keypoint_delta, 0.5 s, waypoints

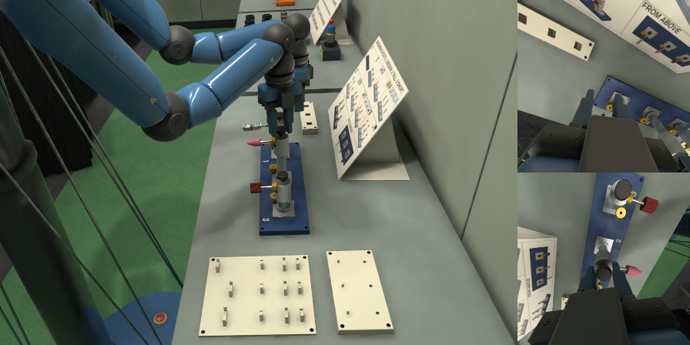R 27 529 948, 0 100 0, -92 0 -40, 31. L 83 565 1157, 0 100 0, 24 0 -97, 36. Base. Camera 707, -3 57 82, 100 5 0

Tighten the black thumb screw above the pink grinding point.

R499500500453500532550500470 L500500500 B500500500
